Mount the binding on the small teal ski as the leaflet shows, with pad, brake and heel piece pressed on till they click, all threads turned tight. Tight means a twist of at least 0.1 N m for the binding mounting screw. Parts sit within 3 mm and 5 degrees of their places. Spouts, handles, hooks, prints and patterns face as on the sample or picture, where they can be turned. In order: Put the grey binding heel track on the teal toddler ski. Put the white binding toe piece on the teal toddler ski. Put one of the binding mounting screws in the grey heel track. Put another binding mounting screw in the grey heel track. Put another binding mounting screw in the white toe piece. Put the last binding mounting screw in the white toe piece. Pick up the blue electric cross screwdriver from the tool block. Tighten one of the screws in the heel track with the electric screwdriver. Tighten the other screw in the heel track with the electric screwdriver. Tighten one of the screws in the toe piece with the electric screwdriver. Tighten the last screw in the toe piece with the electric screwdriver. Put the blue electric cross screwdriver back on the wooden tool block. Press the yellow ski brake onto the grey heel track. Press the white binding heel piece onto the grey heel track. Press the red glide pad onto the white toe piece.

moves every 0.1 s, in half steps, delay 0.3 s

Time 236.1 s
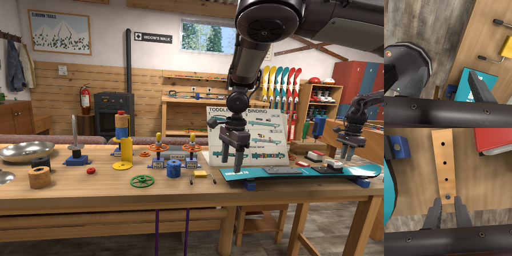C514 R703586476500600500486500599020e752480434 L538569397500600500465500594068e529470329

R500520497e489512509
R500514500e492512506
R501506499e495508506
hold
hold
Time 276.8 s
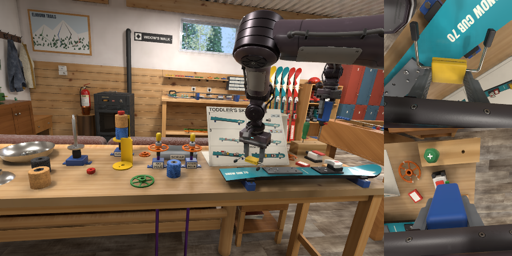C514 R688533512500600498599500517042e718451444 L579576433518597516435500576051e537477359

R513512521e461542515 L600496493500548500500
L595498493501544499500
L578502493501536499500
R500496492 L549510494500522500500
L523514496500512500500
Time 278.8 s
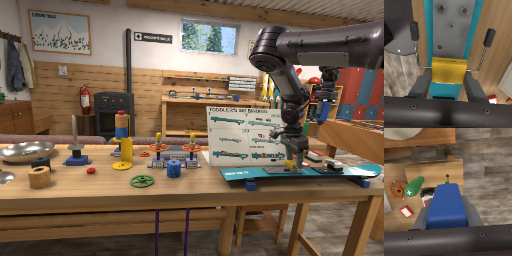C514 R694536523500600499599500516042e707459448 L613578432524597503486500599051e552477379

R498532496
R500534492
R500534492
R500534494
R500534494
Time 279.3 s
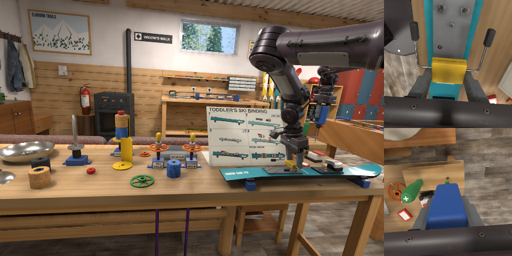C514 R694543524500600499599500517042e707463450 L613578432524597503486500599051e552477379

R500532494
R500530494
R500526494
R500520494
R500510494e487524505
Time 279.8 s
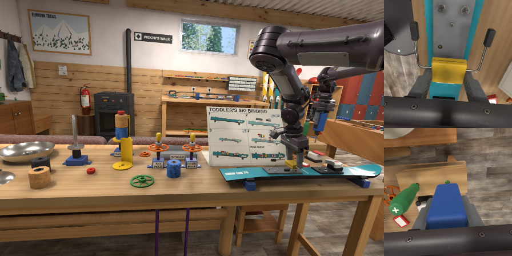C514 R694554524500600499599500517042e708468451 L613578432524597503486500599051e552477379

hold
hold
hold
hold
hold
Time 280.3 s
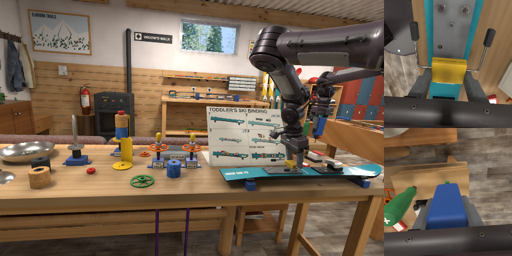C514 R694557524500600499599500517042e708471451 L613578432524597503486500599051e552478379

R500494492
R498492490
hold
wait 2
R498498493 L500504497
L500510497
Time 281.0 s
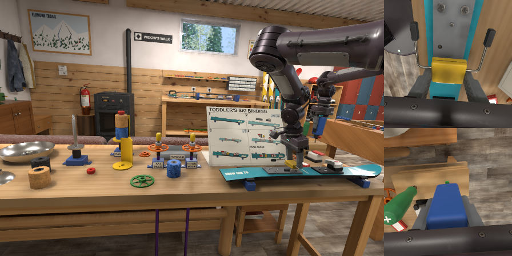C514 R693557524500600499599500516042e709470451 L613578432524597503486500599051e552478379

L500510497
L500508497501500499500
L500508497
L498508496
L497510497
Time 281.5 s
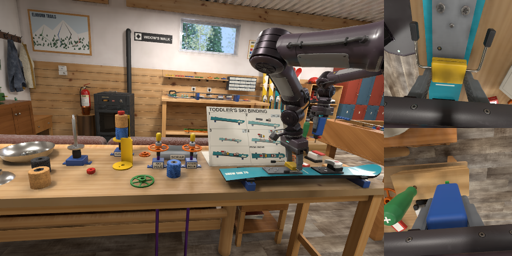C514 R693557524500600499599500516042e709471451 L613581432524597504486500599051e552479379

L499516499
L500518500
L500522500
L500526500
L500530500
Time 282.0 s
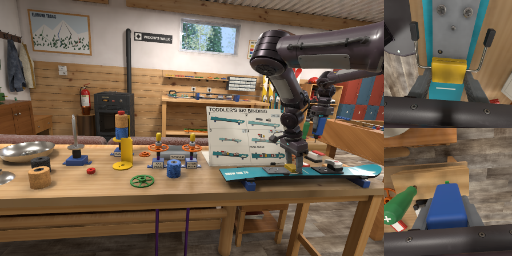C514 R693557524500600500599500517042e709471451 L613582431524597503486500599051e552480379

hold
hold
hold
R498500496497500500524 L500522500
L500512500
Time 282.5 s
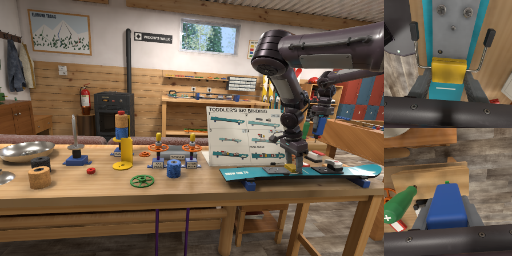C514 R693557523500600500599500516042e708471451 L613582431524597503486500599051e553480379

L500504500
L500496500
L500494500
hold
hold
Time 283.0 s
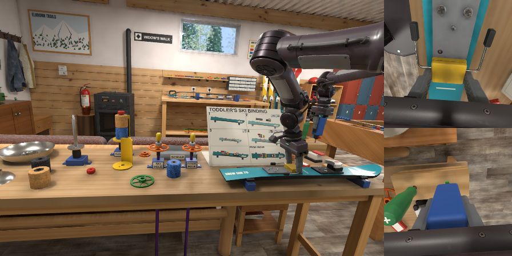C514 R693557524500600499599500516051e708471451 L613582431524597503486500599051e552480379

R501494493
R500482494
R498462493
R498436493
R501416493
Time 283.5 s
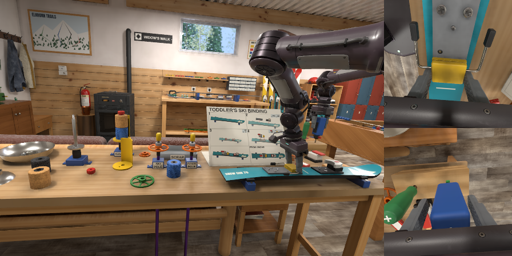C514 R693554524500600499599500517066e709470451 L613582431524597503486500599051e552480379

R500404492
R495404485503500500500
R485426467506496500500
R477450451510494501500
R471476443511494502500
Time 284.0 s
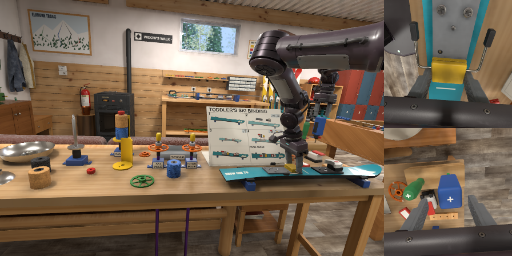C514 R692533523500600500599500517066e708459449 L613582431525597503486500599051e552480379

R465508437514492502500
R461542439514492502500
R467568450513494504500
R475588460507494504500
R480596465506496503500
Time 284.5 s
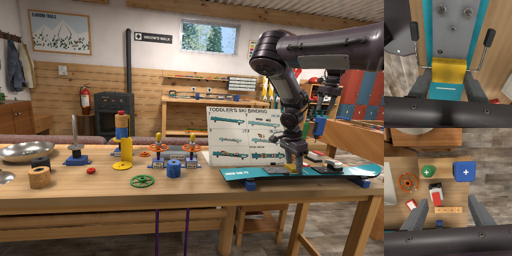C514 R685531509498599512597499523066e731454441 L613582431524597503486500599051e552480379

R482596469507496501500
R482596469509496503500e509548508
R482592469507496504500e509556508
R486586471506496503500
R488574475506496503500
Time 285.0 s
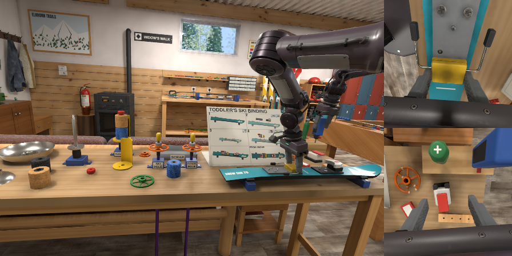C514 R679557500495598519596499527066e737466442 L613582431524597503486500599051e552480379

R490554482e493532507
R493530488e496524504
R498512493503500500500e499512501
hold
hold
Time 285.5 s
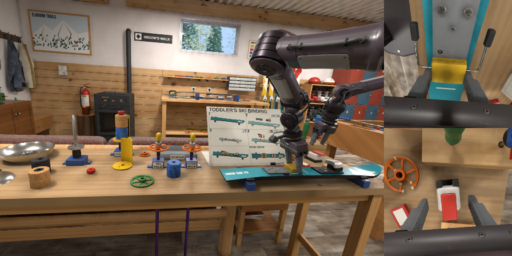C514 R676575495493597523596500529066e738476443 L613582431524597503486500599051e552480379

hold
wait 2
R500498500
R499498501
hold
hold
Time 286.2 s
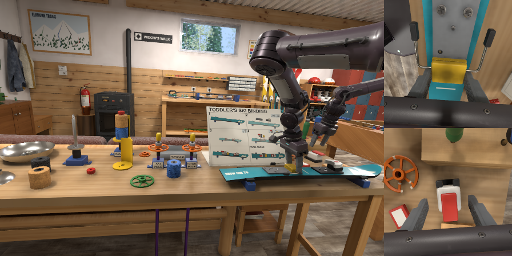C514 R676575495493597523596500529066e738476443 L613582431524597503486500599051e552480379

hold
R501514496
R503530497
R503540497
R498544496
R498546496
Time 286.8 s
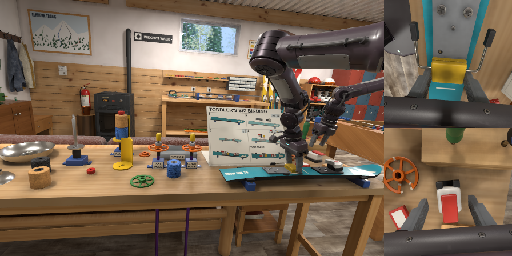C514 R676579496493597523596500529066e737477444 L613582431524597503486500599051e552480379

R500542497
R501530499500500500500
R500520497
R500510497
hold
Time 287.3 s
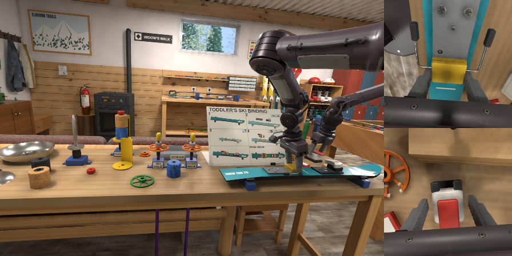C514 R676590495493597523596500529066e734482445 L613582431524597503486500599051e552480379

hold
R500498497500500500460 L500494500500500500517
R500498497500500500460
R500498497500500500460
hold
R500498497500500500460
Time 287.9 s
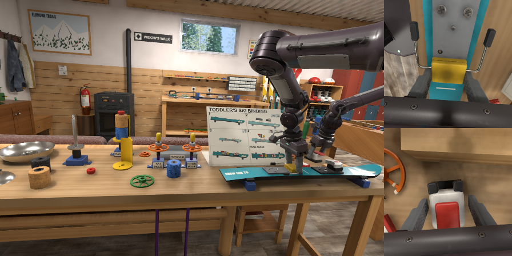C514 R676592495493597523596500529066e734483446 L613582432525597503486500599058e552480379

R498496496500500500460
R498494496500500500490 L498496496
R499480499500500500490 L498482496
R499460499500500500490 L493462493501500501500
R493436490500504500500 L473448482500498503500
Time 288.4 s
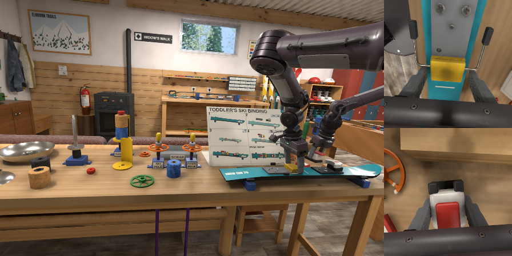C514 R676592495493597523596500529050e734483445 L613582432524597503486500599068e552480379

R484420479500512500500 L449444469500498506500
R463428460501528499500e482474508 L424460459499498507500
R443448444501544499500e454480520 L408482449499496510500
R431470433500552500500 L401496448498496511500
R428484430500554500500 L401500448498496511500
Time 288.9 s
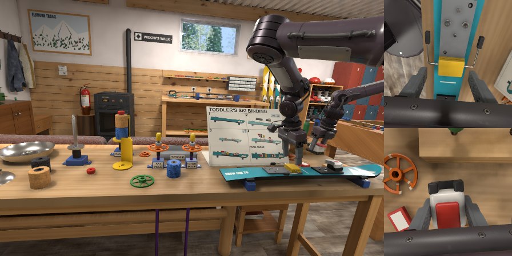C514 R672577491495597524598500519050e736477445 L603570426520598504485500599068e545472371

R428492427499556499500e409504527 L402498449498496511500
R428492424499558499500e395482522 L404498448498496511500
R428490424500558500500e383468514 L404498448498496511500
R430488426500556500500e383464502 L405498446498496511500
R430490426500556500500e382462491 L409496451498496511500
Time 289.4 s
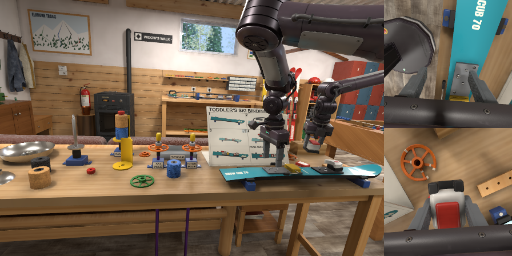C514 R653572472508597523595500468050e714475451 L576569413510599502481500598068e535468352

R430490426500558500500e382464480 L419498454497496509500
R428488427500558500500e390466471 L438498467499498507500
R430490426500556500500e398476465 L460498479497498506500
R431490427500556500500e410494465 L483498489
R434490430499556501500e418498462
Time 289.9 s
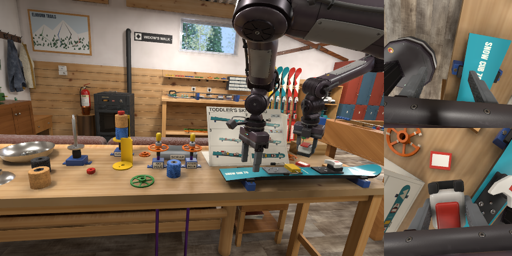C514 R633570452519597516565500424050e683465447 L552569400502600501478499597068e531468336

R440492435499548501500e431498463
R449492446501540501500e442498465
R465494462500530500500e461502474
R479496475500520500500
R493496488
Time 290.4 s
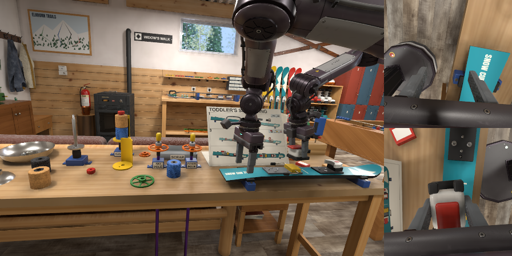C514 R614568433524597505520500402050e663463437 L550569399501600500477500597068e530468335

hold
R503498500
hold
hold
hold
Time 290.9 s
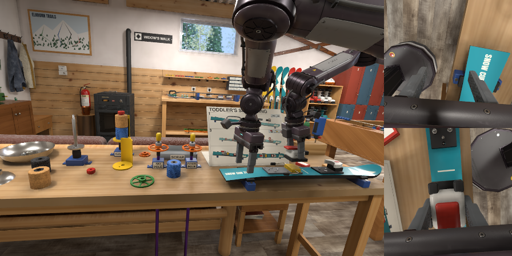C514 R612568431524597504514500401050e660463435 L550569399500600500477500597068e531468335

R506498500 L504498498
L506498500
R506498500
hold
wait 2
B501503500
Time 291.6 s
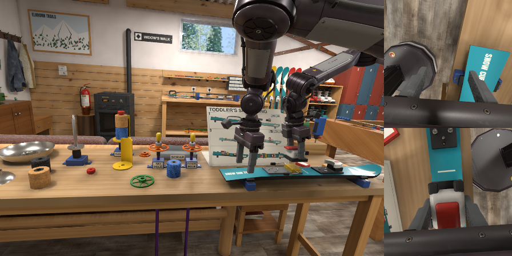C514 R612568431524597504514500401050e660463436 L550569399500600500477500597068e531468335

B505513500
L501498499 B510527500
B513537500
B514540501
B513536501
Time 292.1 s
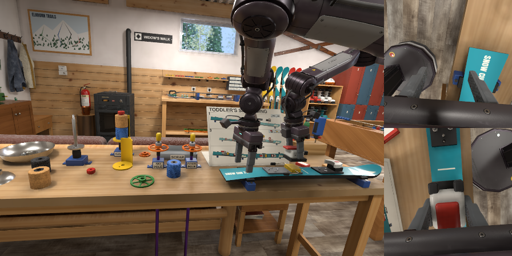C514 R606568431523597503514500401050e654464435 L544569398500600500477500597068e525468335

B509525500
B504510500
hold
hold
hold
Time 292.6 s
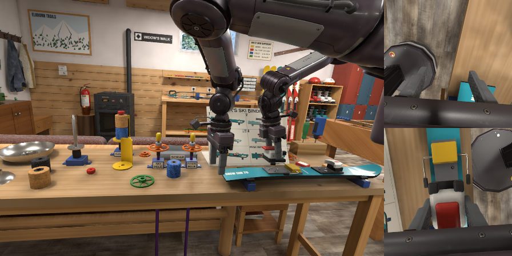C514 R588568428525597504515500401050e638463433 L526570395501600500477500597068e508468332

hold
hold
hold
hold
hold
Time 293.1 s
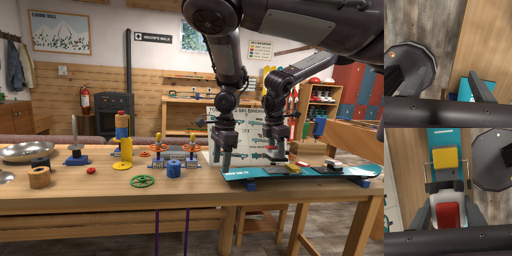C514 R590568428524597504515500401050e638464433 L528569396501600500477500597068e509468332

hold
R503514500 Le500494508
R501530499
R501536499
R501532499
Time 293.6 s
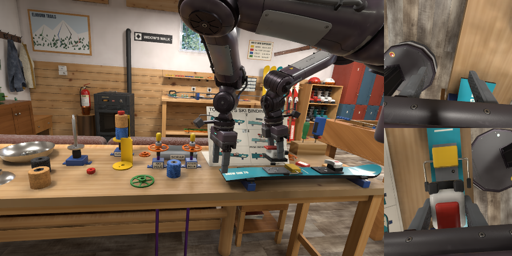C514 R590569428524597503515500401050e637464433 L529569396500600500477500597068e508467332

R503518500
hold
hold
hold
hold
